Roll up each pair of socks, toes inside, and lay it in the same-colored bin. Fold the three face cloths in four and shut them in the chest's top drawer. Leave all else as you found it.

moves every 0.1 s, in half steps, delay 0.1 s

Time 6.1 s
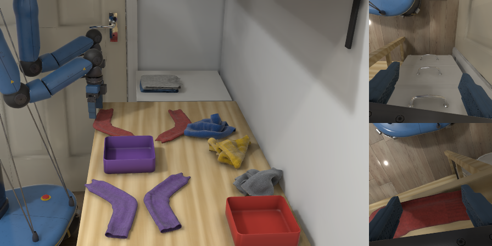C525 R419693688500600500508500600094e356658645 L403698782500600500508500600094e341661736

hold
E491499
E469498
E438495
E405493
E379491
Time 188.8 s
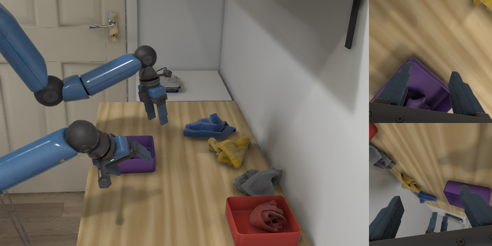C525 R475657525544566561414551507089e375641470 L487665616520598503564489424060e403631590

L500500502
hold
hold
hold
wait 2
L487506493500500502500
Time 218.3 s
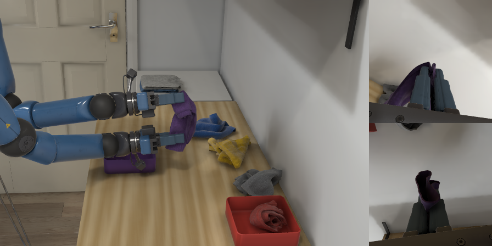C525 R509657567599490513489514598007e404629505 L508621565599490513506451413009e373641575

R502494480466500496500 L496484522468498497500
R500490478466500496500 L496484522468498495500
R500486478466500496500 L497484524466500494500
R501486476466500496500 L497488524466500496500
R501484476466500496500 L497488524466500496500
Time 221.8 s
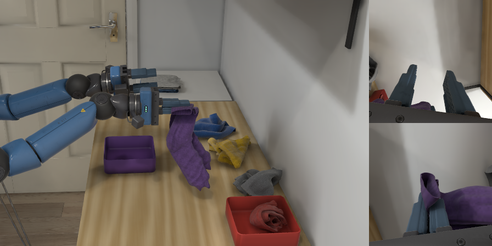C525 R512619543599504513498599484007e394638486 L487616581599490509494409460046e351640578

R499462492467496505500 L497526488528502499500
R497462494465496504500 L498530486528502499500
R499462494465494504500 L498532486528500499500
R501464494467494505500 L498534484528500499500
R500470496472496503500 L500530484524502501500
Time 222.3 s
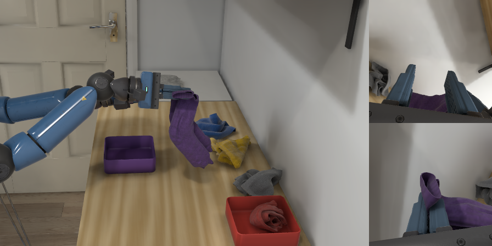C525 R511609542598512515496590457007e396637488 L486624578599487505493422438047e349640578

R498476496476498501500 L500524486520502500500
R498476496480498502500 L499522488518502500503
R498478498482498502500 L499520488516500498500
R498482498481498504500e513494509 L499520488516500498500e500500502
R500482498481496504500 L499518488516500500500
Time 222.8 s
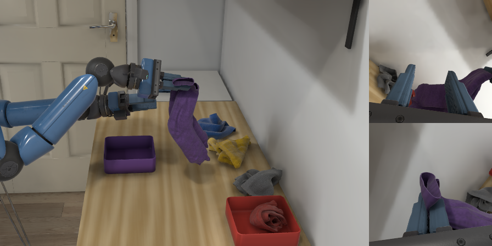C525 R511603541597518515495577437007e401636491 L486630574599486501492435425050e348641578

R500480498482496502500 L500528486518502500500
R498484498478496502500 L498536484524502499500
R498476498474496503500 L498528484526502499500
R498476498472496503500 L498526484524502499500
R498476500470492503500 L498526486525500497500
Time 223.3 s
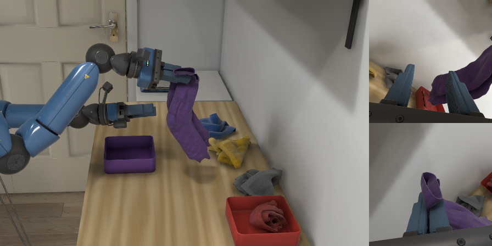C525 R511597540596524514496561421007e405633494 L486637570599487498491452413050e348640579

R500474502468490503500 L498524484525500497500
R500474502468490501500 L498524482525500497500
R498476502470490501500 L498524484525498497500
R498478502468488503500 L498522484525498497500
R498478504468488503500 L496522483525498497500
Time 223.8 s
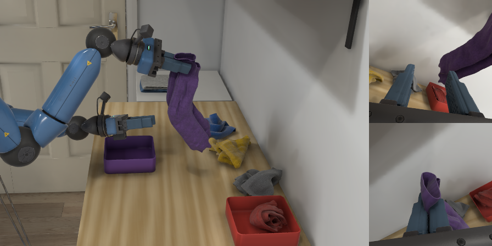C525 R510591541594530515503537407007e409630497 L486644566599484496491471405050e349640579

R497480506468490501500 L496524481524498499500
R497480506468490501500 L498524482522498498500
R497482506470490503500 L498522482523498496500
R497486506474490501500 L498518486520498498500
R498490504480492500500 L499512488516498500500
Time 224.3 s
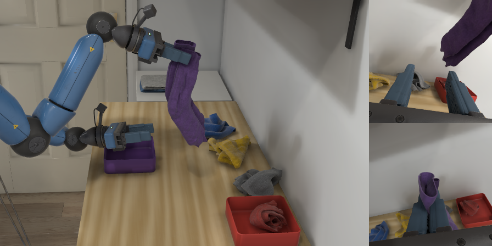C525 R510585542592536515513508401007e415626501 L485650561598483494493494400050e351640580

R500492502488496501500 L499506492510498499500
R500496502494498501500
L500500500
L500500500
hold
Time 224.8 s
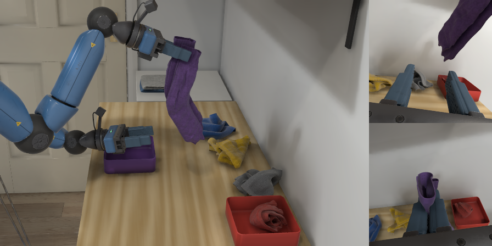C525 R510584543592537515516500401007e416624503 L485652560598483494494500400050e352640580

hold
hold
hold
hold
hold
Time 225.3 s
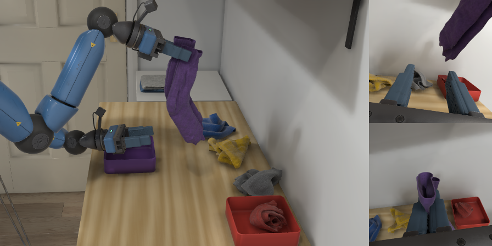C525 R510584543592537515516500401007e416624503 L485652560598483494494500400050e352640580

hold
hold
hold
hold
hold
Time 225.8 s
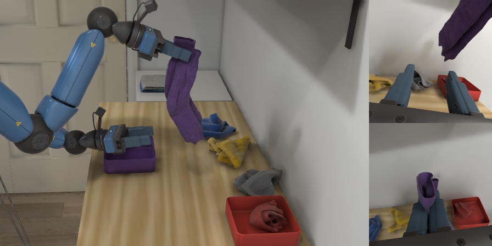C525 R510584543592537515516500401007e416624503 L485652560598483494494500400050e352640580

hold
hold
hold
hold
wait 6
L529490471501496494503
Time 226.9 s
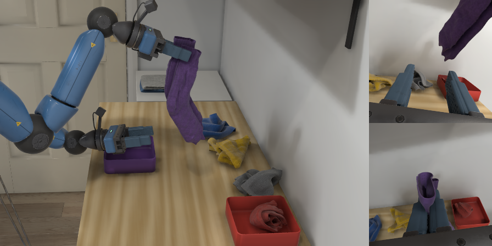C525 R510584543592537515516500401007e416624503 L485652560598483494494500400050e352640580

L557482442501492490506
L568480429499490490500
L563484434499490490500
L537490460501494494500
L509496487
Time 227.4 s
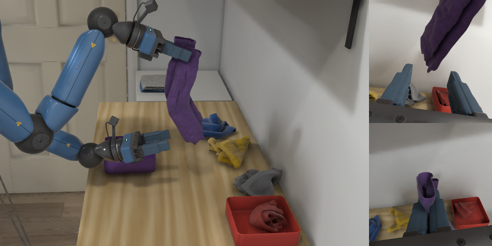C525 R510585542592537515516500401007e416624503 L500647544596474502502500400056e372641574

hold
hold
hold
hold
hold
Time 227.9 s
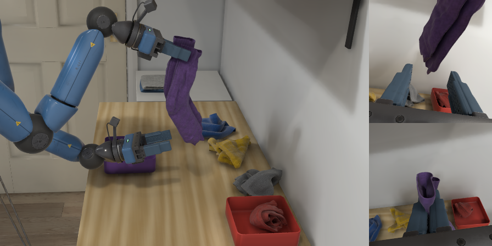C525 R510584543592537515516500401007e416624503 L499647545597474502502500400056e372641574

hold
hold
hold
L500498500
hold
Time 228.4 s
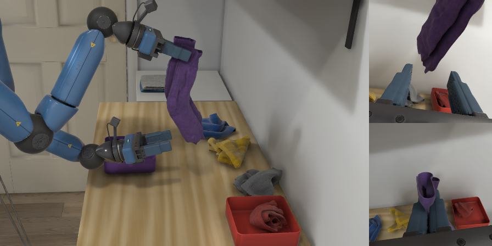C525 R510584543592537515516500401007e416624503 L499647544597474502502500400056e372641574

hold
hold
L508488501500494502500
L516478502499486506500
L528470501499480508500
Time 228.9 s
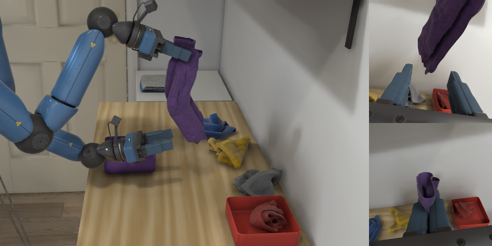C525 R510584543592537515516500401007e416624503 L501645545597476507507500400056e373640573

L538468502499476510500
L544476505499480510500
L544484507499488506497
L537490510
L527496509500498502500
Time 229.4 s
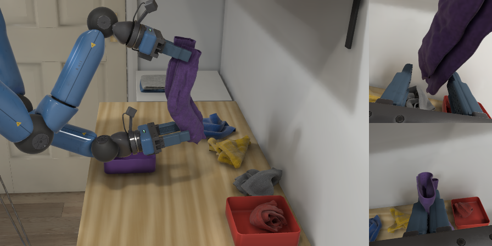C525 R510584543592537515516500401007e416624503 L513639546596482521521500402053e384638567

L515498506
hold
hold
L498498500500500500494
hold
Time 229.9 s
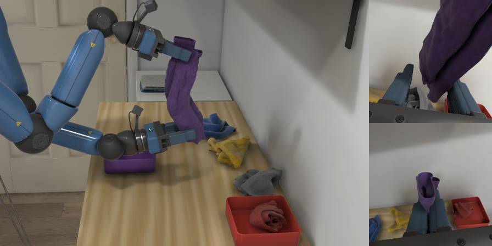C525 R510584543592537515516500401007e416624503 L514639547596483521522500402047e386638567

L500500500500500500494
hold
L500498500500500500494
hold
L498500500500500500494
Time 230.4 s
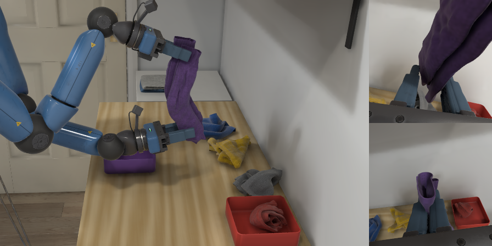C525 R510584543592537515516500401007e416624503 L515639547596483521522500402035e386638567

hold
L500500500500500500494
hold
L500498500500500498494
hold
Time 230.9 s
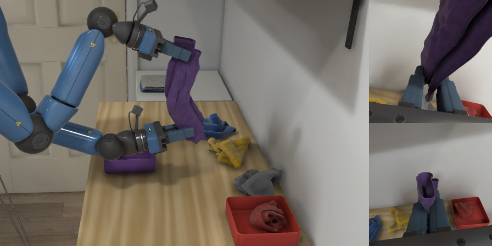C525 R510584543592537515516500401007e416624503 L514639547596482521522500402017e386638567

L500500500500500500494
hold
L498498500500500500496
hold
L500500500500500500497
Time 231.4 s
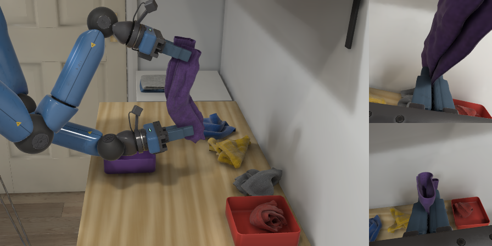C525 R510584543592537515516500401007e416624503 L514639547596482521522500402007e386638567

hold
hold
hold
hold
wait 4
R501500488508500499500 L500494502494502499500
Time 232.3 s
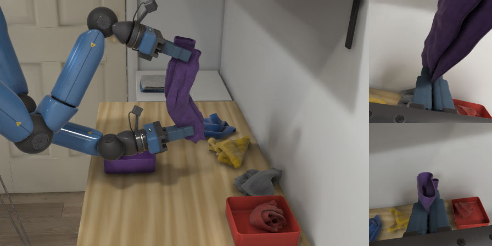C525 R510584543592537515516500401007e416624503 L515639547596482521522500402007e386638567

R505500474514502500500 L498488504488504497500
R507496469518502502500 L497482508483504494500
R505492472520500502500 L499476510477504493500
R505492472520500500500 L499474510475506493500
R507494473520502500500 L499476512477506491500
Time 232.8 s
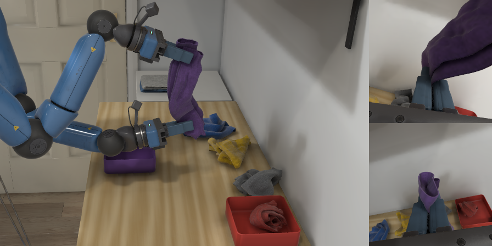C525 R511584537591536519515513402007e417626499 L514635549596482521518486403007e385638568

R507498473522502500500 L499478512477506491500
R507500471524502501500 L499476512477506493500
R507502471524502501500 L499476510477508493500
R509506471524500501500 L499478510477508491500
R509510471526500503500 L499480510477506493500
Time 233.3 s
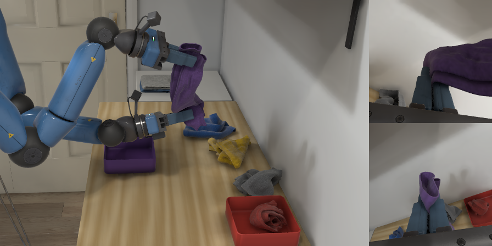C525 R513583528592531525513536408007e416629490 L514628552596479519509461408007e383639570

R509512473526502501500 L499480510477506493500
R509516475526502501500 L497480510477506493500
R509518477528502501500 L497482510477508493500
R509522477528502501500 L499482510477508493500
R510524479528502501500 L499482510478508496500
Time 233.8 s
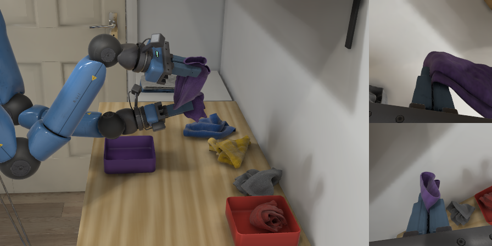C525 R516587522592526531512557419007e412632485 L514623554596478517502443418007e382639571

R510528481528502501500 L499482508478508496500
R510528485528502501500 L499484508479508494500
R509530487528500503500 L499484508479508494500
R507532491530500503500 L497484510478508496500
R507532493532500505500 L497486508476508495500
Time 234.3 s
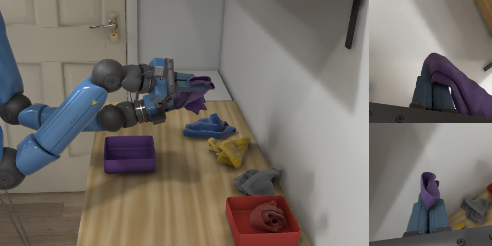C525 R519596517592517536509579439007e404636478 L514618557596476515492426433007e381639572

R506534497531498507500 L499486508478508496500
R508534501529496507500 L499486508478508496500
R508534503529496507500 L499486508478508496500
R506532505530498505500 L499486508478508496500
R505532507530498505500 L497486508478508496500
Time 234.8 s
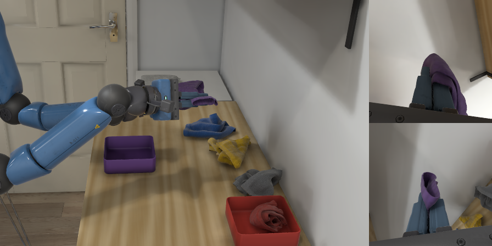C525 R521605516590512543505593465007e400637476 L513615559596475512484414452006e380639573

R505532511529496507500 L497488508478508496500
R505530513529496507500 L499488508478508496500
R504530515529498507500 L499488508478508496500
R504528517527498507500 L499488508480510496500
R502526518526498505500 L499488508480510496500
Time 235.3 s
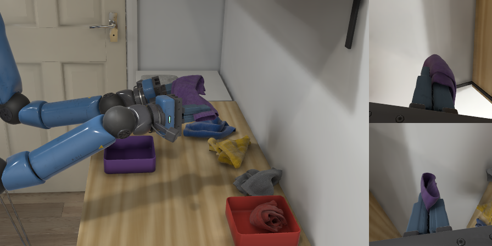C525 R523614520588504547499600492007e397638475 L513611561596474510477407472006e380640574

R502526518526498505500 L499488506478508498500
R502524520525498507500 L497490506478508498500
R502522520523498507500 L497490506480510496500
R502520520522498504500 L499492506480510496500
R502518520522498504500 L499492506480510498500
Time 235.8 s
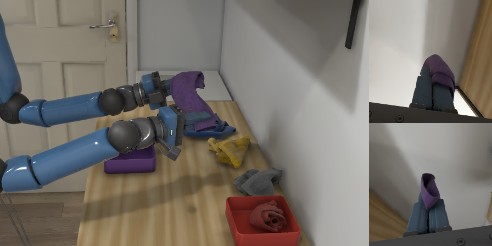C525 R523621525587498549494599514007e397638476 L513609563596472507473404491006e379640574

R502518518520498504500 L499492506482508498500
R502518516518498504500 L500494504488504499500
L498496502494502499500
R502502502504500500500
R500500500
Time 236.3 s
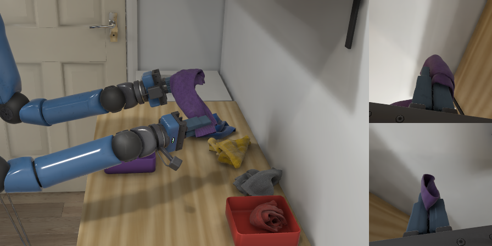C525 R524625529586493550490595530007e397638477 L513608564596472505472404505006e379640575

hold
hold
hold
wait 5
R500498504 L500500500484504498500
R499496508 L500500500470508499500
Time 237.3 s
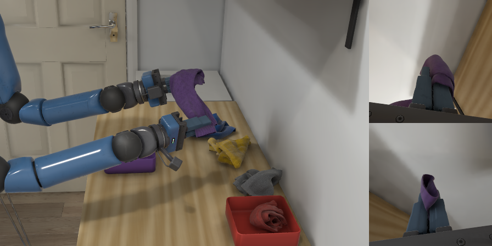C525 R524625530586493550491595530007e397638477 L513608564596472505471405510006e379640575

R497494510 L500498500466510498500
R497494508 L500498500466510498500
R499496508 L500498500466510498500
R499496508 L498498500466510498500
R497496508 L498500500466512498500
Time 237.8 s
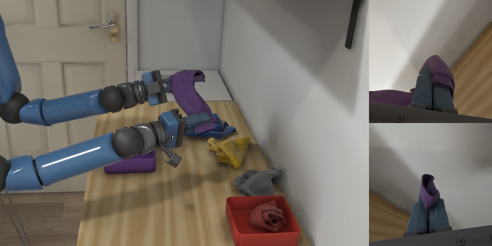C525 R524624532586493550490595530007e397638478 L513608564596472505473414543006e379640575

R497494508 L500500500466510498500
R499494508 L500500500466510498500
R499496508 L500500500466510498500
R497496508 L500500502466510498500
R497496508 L500498500466510498500
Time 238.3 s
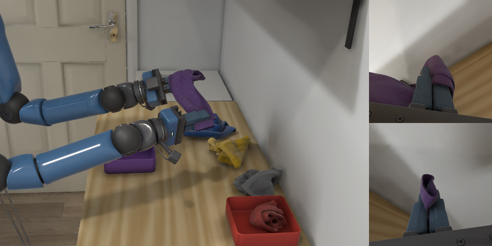C525 R523623534586493550491595530007e398638478 L513608564596472505477433571006e379640575

R499496508 L498498500466510498500
R499496508 L498498500466510498500
R497496508 L500500500466510498500
R497496508 L500500500466510498500
R499496508 L500500500466510498500
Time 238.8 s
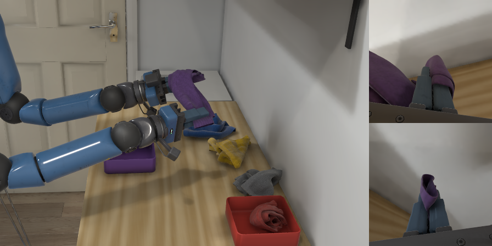C525 R523622536586493550491595530007e398638479 L513608564596472505483457589006e379640575

R499494508 L500500500466510498500
R497496508 L500500500466510498500
R497496508 L498498500466510498500
R499496508 L498498500466510498500
R499496508 L500500500466510498500
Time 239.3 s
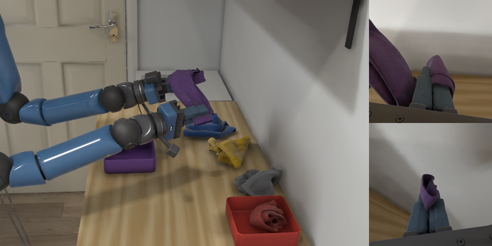C525 R522621539586493550491595530007e398637480 L513608564596472505493492599006e379640575

R497496508 L500500500468510499500
R497496508 L500498500466510498500
R497496508 L500498500466510498500
R499496508 L498498500466510498500
R499496508 L498500500466510498500
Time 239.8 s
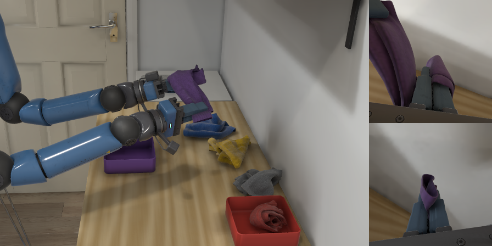C525 R522620541586493550491595530007e399637481 L513608564596472504503525597006e379640575

R497496506 L500500500468508499500
L500500500482504498500
L500498500494502499500
R500500500
hold
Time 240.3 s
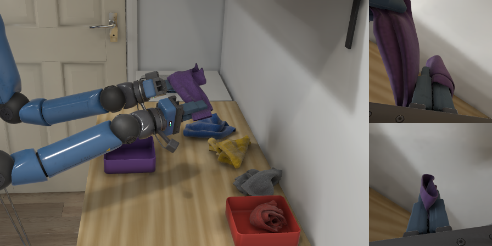C525 R522619542586493550491595530007e399637481 L513608564596472505507539592006e379640575

hold
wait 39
R500502502500498502500 L498504500
R498506504 L498508500500500502500
R498512504500498504500 L496512500499500506500
R496518504499498506500 L496516502499502508500
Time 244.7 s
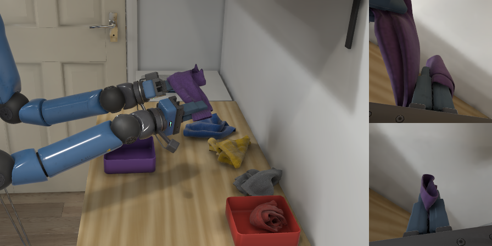C525 R522620542586493551489595530007e399637481 L513609564596473505507539592006e379640575

R494518501499498506500 L496518502499502508500
R494520501499498508500 L494518501501502508500
R494520501499498508500 L494520501501502508500
R494520503499498506500 L496520502499502508500
R494520503499500506500 L496518502499502508500
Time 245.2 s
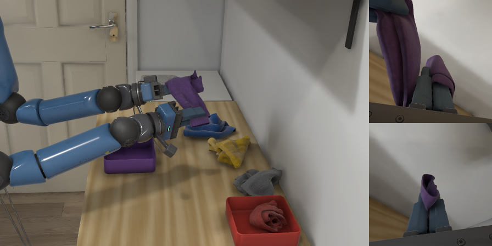C525 R520626543585500553482594529007e397638480 L511614565598481503505539592006e376640575

R494518503499500508500 L494518501499502508500
R492518503499498508500 L494520501499502508500
R492520501499500506500 L494520501501502508500
R492522501499500506500 L496518502501502508500
R492522501499500506500 L496520502499504508500
